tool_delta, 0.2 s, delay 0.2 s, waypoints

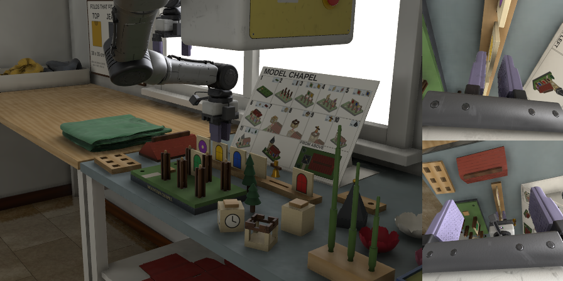R -121 150 1637, 0 100 0, 79 0 61, 94. L 28 368 1429, 0 100 0, 79 0 61, 20. Base. Camera 459, 0 26 97, 100 -1 0

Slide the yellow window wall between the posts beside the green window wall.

R500500500 L499501533500501499500 B500500500
